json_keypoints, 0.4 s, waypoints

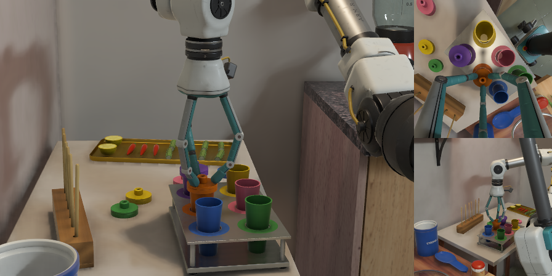R 432 -266 915, 0 0 -100, -26 97 0, 29, tips 0 -22 199, 18 10 199, -17 10 199. Camera 657 807 1301, -20 -94 -28, -98 21 1
{"arm": {"points": [431.5, -266.0, 1035.3, 437.9, -289.5, 915.3, 425.4, -242.3, 915.3], "thumb": [0.0, -21.6, 199.0], "index": [17.9, 10.3, 198.8], "middle": [-17.4, 10.2, 198.8]}}

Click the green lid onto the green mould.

{"arm": {"points": [455.5, -293.7, 1053.9, 459.2, -307.3, 933.8, 451.8, -279.8, 933.9], "thumb": [0.0, -15.7, 198.5], "index": [11.9, 6.9, 197.8], "middle": [-11.8, 6.5, 197.5]}}
